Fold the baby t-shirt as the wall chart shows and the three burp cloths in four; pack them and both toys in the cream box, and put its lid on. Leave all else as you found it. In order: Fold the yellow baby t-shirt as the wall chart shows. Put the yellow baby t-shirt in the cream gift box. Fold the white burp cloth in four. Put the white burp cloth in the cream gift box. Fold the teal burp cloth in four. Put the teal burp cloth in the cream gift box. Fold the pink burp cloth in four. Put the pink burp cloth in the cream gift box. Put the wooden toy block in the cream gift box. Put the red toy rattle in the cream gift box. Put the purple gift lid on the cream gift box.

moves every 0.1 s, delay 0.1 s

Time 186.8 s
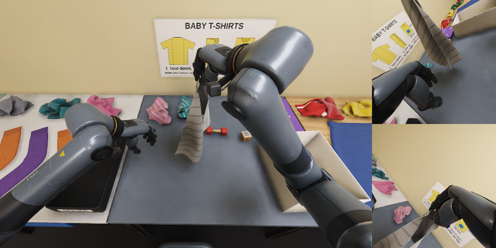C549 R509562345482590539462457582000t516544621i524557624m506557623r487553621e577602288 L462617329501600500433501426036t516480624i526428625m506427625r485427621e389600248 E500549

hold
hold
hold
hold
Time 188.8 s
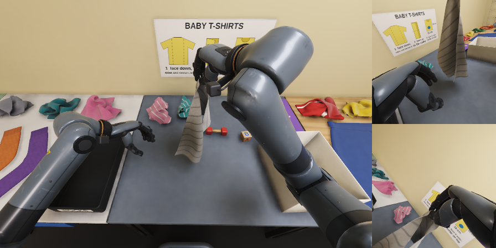C549 R509563345482590539462457582000t516544621i524557624m506557623r487553621e577602288 L463618330544588484457505410045t517484624i526423625m506423625r485422621e395607239 E500549

L500502501493492488500t500502500i500498500m500498500r500498500
L500503501493492488500
L501503501494492488500
L502503500495492488500t500501500
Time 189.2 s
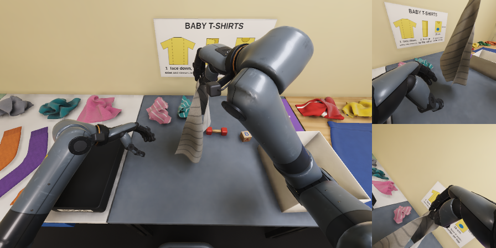C549 R509563345482590539462457582000t516544621i524557624m506557623r487553621e577602287 L463618330562577482469502405048t517486624i526421625m506420625r484420621e399611234 E500549

L503503500495492488500
L506504500497491488500
L510506500498490488500
L514507499498490488500
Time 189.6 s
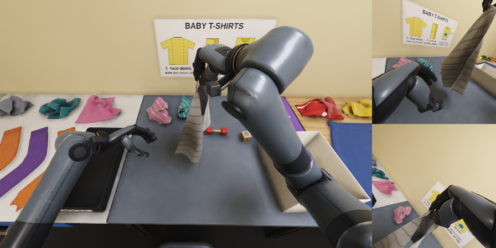C549 R509563345482591539462457582000t516544621i524557624m506557623r487553621e577602287 L466620330576563487482501402049t517486624i526421625m506420625r484420621e404614228 E500549

L517508499498491487500
L517507500499492488500
L515507500499493490500
L511506500499494493500
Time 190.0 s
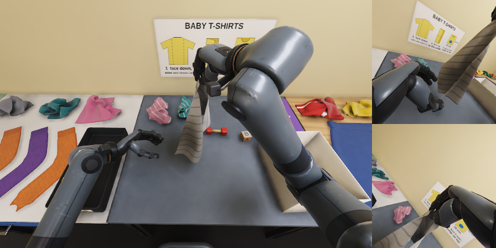C549 R509562345482590539462457582000t516544621i524557624m506557623r487553621e577602288 L473623331588548496495501400049t517486624i526421625m506420625r484420621e413618221 E500549

L508504500499496495500
L504501500500498498500
hold
L500500500
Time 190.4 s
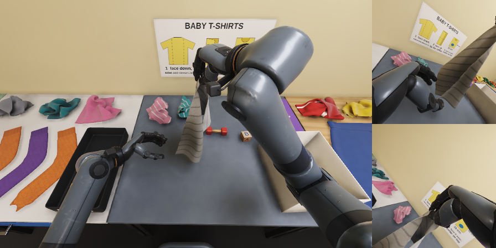C549 R509562345482590539462457582000t516544621i524557624m506557623r487553621e577602288 L476624331591543500500500400049t517486624i526421625m506420625r484420621e418619218 E500549

hold
L501500500
L502501500
L504502500t500499500i500501500r500502500
L506503500t500495500i500504500m500502500
L509504500t500498500i500503500
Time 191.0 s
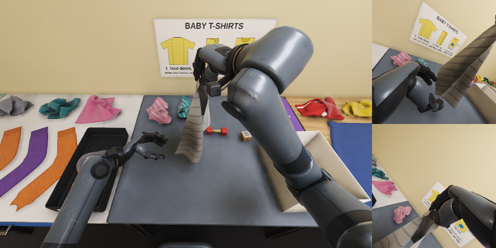C549 R509562345482590539462457582000t516544621i524557624m506557623r487553621e577602288 L477624331590543500500500400049t517486624i526421625m506420625r484420621e419619218 E500549

L511505500500500499500t500495499i500504499r500503500
L512506500t501486498i499508499m500505499r500504500
L513506500t500499500i500501500m500501500
L513505500t500494499i500505499m500503499
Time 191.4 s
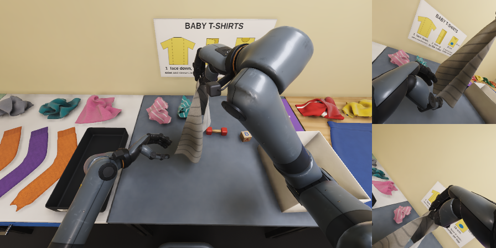C549 R509563345482590539462457582000t516544621i524557624m506557623r487553621e577602288 L482627331591542500500500400033t517476623i526428624m506424624r485425621e422621218 E500549

L513504500t500505501i500498500m500502500
L512504500t500503500r500501500
L512504500t500504501e512503500
L510504500t500501500m500499500r500501500e511503499
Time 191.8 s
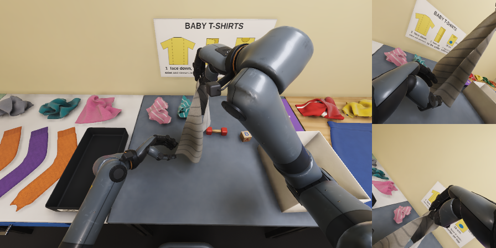C549 R509562345482590539462457582000t516544621i524557624m506557623r487553621e577602288 L487629331591542500500500400035t517479623i526428624m506426624r485426621e424621219 E500549

L508503500m500501500e506502500
L505502500m500501500
L502500500
hold
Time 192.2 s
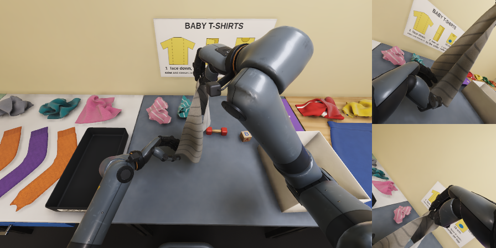C549 R509562345482590539462457582000t516544621i524557624m506557623r487553621e577602288 L490630331591542500500500400036t517479623i526427624m506427624r485427621e427622219 E500549

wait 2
Lt500496500i500504500m500504500r500505500
hold
Li500504500m500504500r500505500
Lt500497500i500504500m500504500r500505500
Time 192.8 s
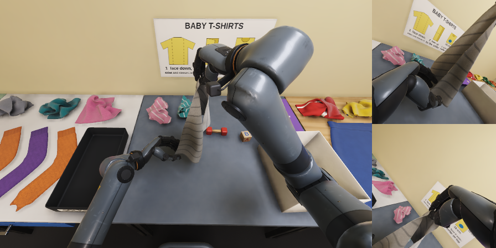C549 R509562345482590539462457582000t516544621i524557624m506557623r487553621e577602288 L491630331591542500500500400030t517477623i526430624m506430624r485430621e427622219 E500549

Lt500497500i500504500m500504500r500505500
Lt500497500i500504500m500504500r500505500
Lt500497500i500504500m500504500r500505500
Lt500497500i500504500m500504500r500505500
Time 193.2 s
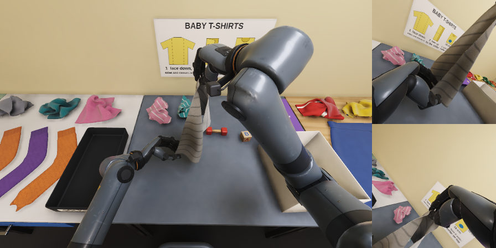C549 R509562345482590539462457582000t516544621i524557624m506557623r487553621e577602288 L491630331591542500500500400022t517474623i525434624m506435624r486436621e427622219 E500549

Lt500497500i500504500m500504500r500505500
Lt500496500i500504500m500504500r500505500
Lt500496500i500504500m500504500r500505500
Lt500496500i500504500m500505500r500505500
